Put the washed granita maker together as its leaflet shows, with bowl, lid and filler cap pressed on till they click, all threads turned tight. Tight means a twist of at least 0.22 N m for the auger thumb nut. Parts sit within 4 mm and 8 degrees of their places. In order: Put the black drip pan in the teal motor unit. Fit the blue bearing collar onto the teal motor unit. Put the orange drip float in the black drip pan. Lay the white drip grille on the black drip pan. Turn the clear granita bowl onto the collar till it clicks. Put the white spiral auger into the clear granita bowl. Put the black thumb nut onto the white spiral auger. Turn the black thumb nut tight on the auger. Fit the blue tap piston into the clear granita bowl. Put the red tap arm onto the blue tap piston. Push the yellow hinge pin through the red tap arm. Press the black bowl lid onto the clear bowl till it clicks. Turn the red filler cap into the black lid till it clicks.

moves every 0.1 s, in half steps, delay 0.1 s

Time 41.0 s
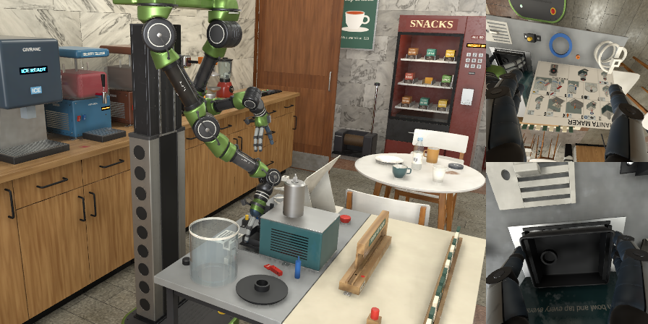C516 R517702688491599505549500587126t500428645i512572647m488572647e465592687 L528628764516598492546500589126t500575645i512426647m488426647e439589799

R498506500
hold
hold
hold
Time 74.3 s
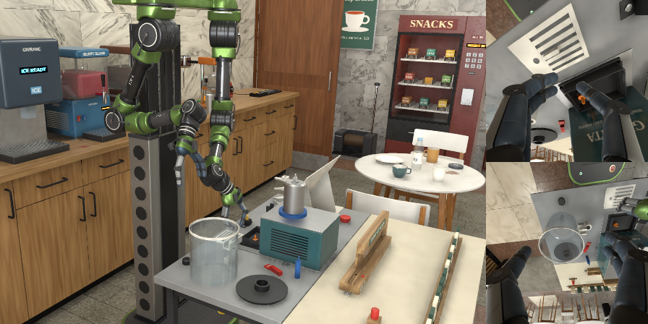C516 R457628641515598491552500585111t500435646i512564647m488563646e382589699 L497694689518598487591488541028t500523645i512478647m488478647e478601764

L465502517515578484500
L467504517515578484500
L467504517515578484500
L469504513514572486500
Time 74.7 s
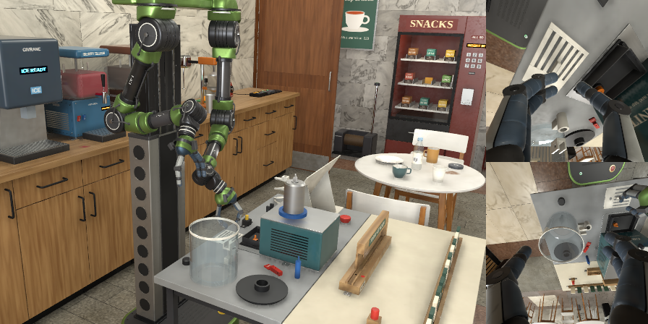C516 R457628641515598491552500585111t500435646i512564647m488563646e382589699 L491694692521597487597478496028t500523645i512478647m488478647e478602772

L472502512514564488500
L476502510512552490500
L483502507507540493500
L489502504505526495500
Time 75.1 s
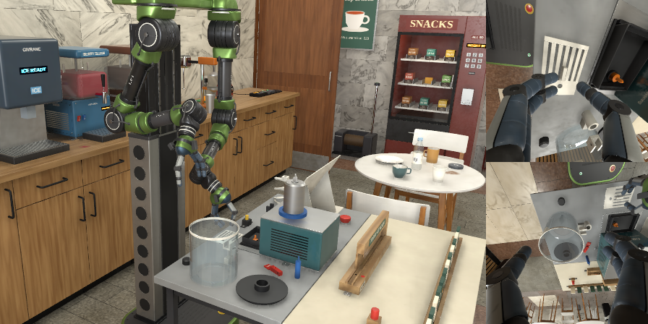C516 R457628641515598491552500585111t500435646i512564647m488563646e382589699 L487695694524596487588473460028t500523645i512478647m488478647e480602778

hold
hold
L498500502
hold
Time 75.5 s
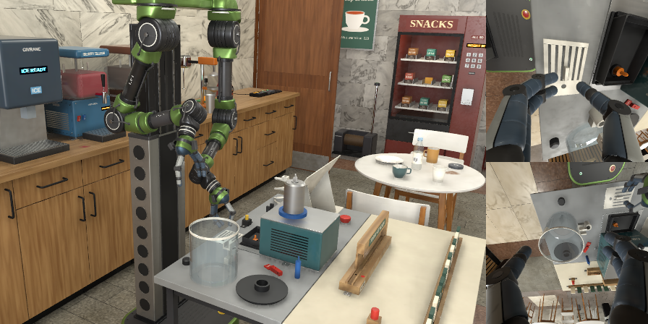C516 R457628641515598491552500585111t500435646i512564647m488563646e382589699 L486695694524596487584472452028t500523645i512478647m488478647e481602780

hold
hold
L504514499t500499500m500501500
L507530497498502502500t500496499i500503499m500504499
L511544496t500497500i500503500m500503500
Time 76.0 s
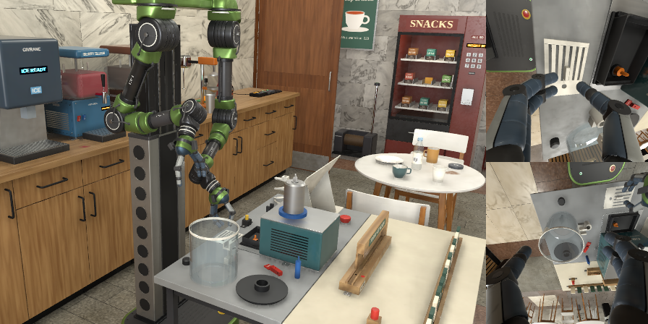C516 R457628641515598491552500585111t500435646i512564647m488563646e382589699 L486695694524596487584472453028t500523645i512478647m488478647e481602780

L511548496t500496499i500503499m500504499
L511544496t500499500i500502500m500501500
L509536495t500496499i500502499m500503499
Lt500500501i500500501m500499501
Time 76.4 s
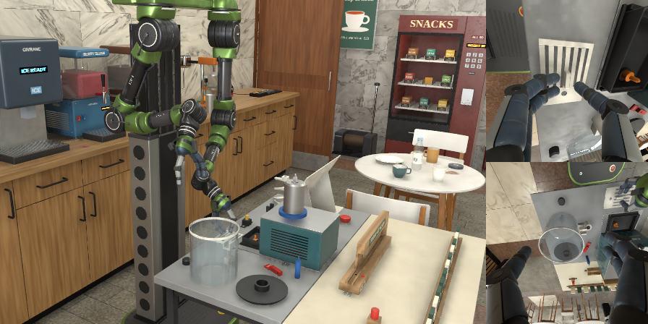C516 R457628641515598491552500585111t500435646i512564647m488563646e382589699 L487702693523596486583473452021t500519645i512481646m488482646e479602776

L502510498m500499501
Lt500502501
Lt500496500i500503500m500504500
Lt500495500i500504500m500505500
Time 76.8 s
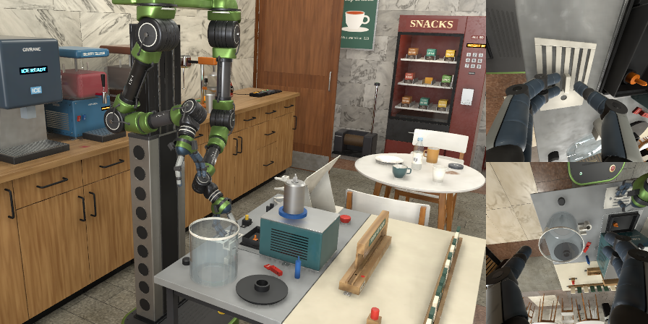C516 R457628641515598491552500585111t500435646i512564647m488563646e382589699 L488705693523596486583473452020t500519646i512482646m488483647e479602773

L502502502t500495500i500504500m500505500
Lt500495500i500504500m500505500
Lt500495500i500504501m500505500
Lt500495500i500504501m500505500
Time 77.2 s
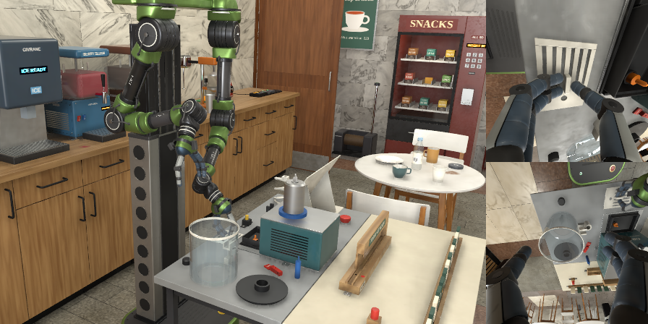C516 R457628641515598491552500585111t500435646i512564647m488563646e382589699 L488706693523596486583473452010t500514646i512486646m488488647e479602773

Lt500500499i500504500m500501500
Lt500500499m500500499
Lt500493497i500504498m500505498
Lt500488496i500506497m500508497
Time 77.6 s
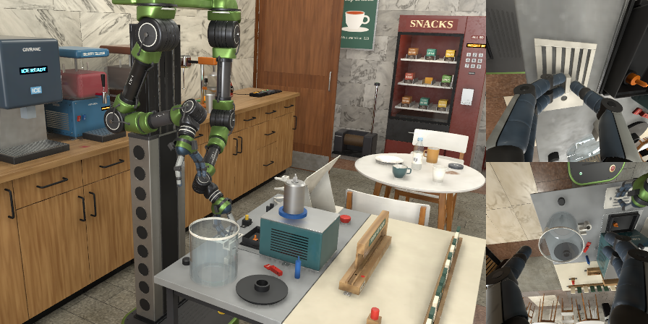C516 R457628641515598491552500585111t500435646i512564647m488563646e382589699 L488706693523596486583473452007t500513646i512489647m488489647e479602773

Lt500484494i500509496m500511496
Lt500486494i500510496
Lm500511495
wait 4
L500502498
hold
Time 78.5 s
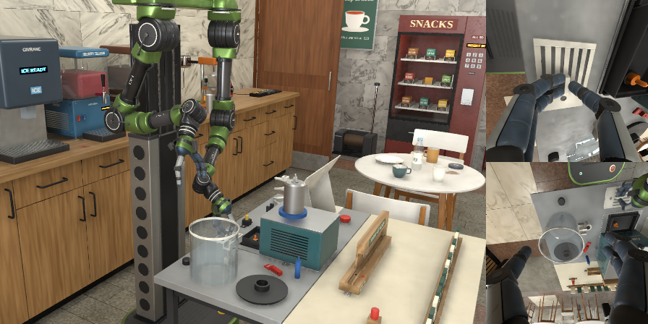C516 R457628641515598491552500585111t500435646i512564647m488563646e382589699 L488706693523596486583473452004t500510645i512489647m488490646e479602773

hold
hold
L502474500
L508448501
L526432504
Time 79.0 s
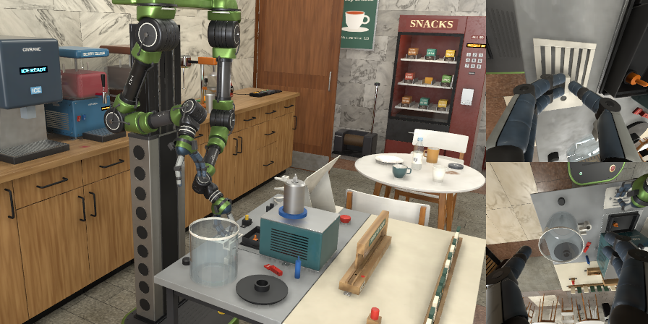C516 R457628641515598491552500585111t500435646i512564647m488563646e382589699 L488706693523596486583473452004t500510645i512489647m488490646e479602773

L546434505
L570446507
L586458508500500498500t500489495i500511495
L584470508
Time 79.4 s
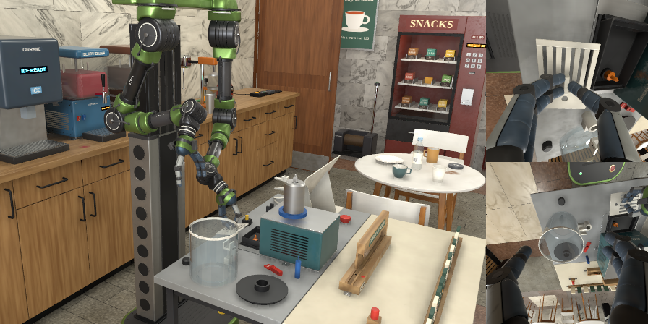C516 R457628641515598491552500585111t500435646i512564647m488563646e382589699 L495694693523596486583473452003t500510645i512489647m488490646e480601782

L568476505
L542486505
L520492503
hold
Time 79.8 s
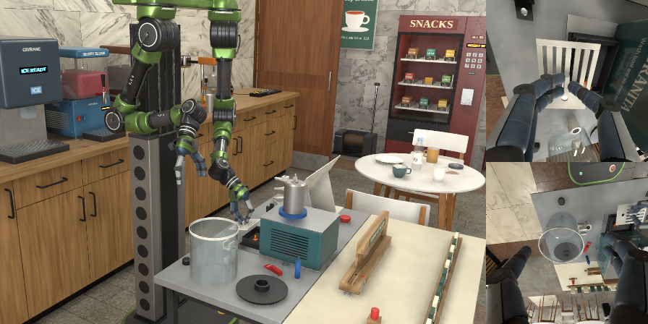C516 R457628641515598491552500585111t500435646i512564647m488563646e382589699 L507690694523596486583473452003t500510645i512489647m488490646e479601787

hold
hold
hold
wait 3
L525502486507500509500
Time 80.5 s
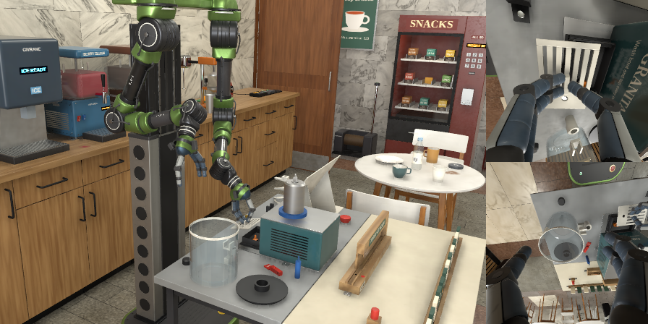C516 R457628641515598491552500585111t500435646i512564647m488563646e382589699 L507690694524596486583472452003t500510645i512489647m488490646e479601787

L549504472511500518500
L570504459514502527500
L574504459516502527500
L562508466513502522500
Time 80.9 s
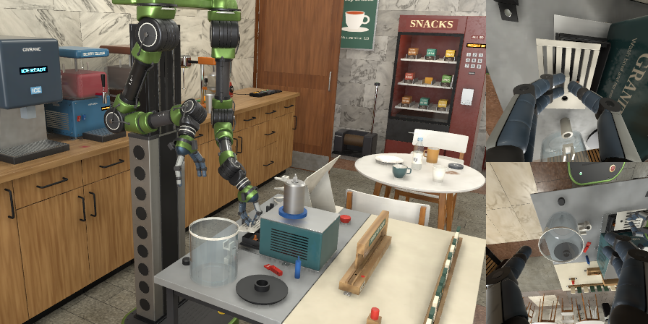C516 R457628641515598491552500585111t500435646i512564647m488563646e382589699 L515691690513599492585484450003t500509645i512489647m488490646e478601781

L545512475510502516500
L524512488t500490496i500512494m500512495
hold
hold
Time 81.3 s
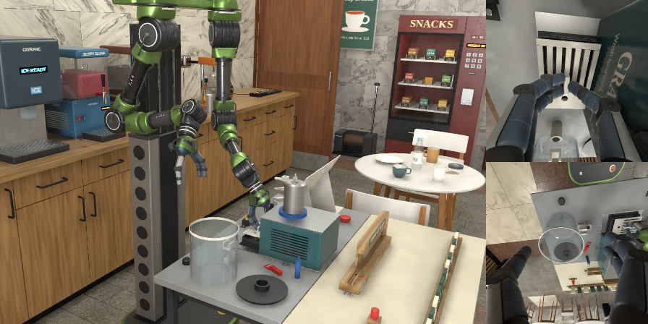C516 R457628641515598491552500585111t500435646i512564647m488563646e382589699 L522693686505600497586494449003t500510645i512490646m488490647e480602771

hold
hold
hold
L502502500
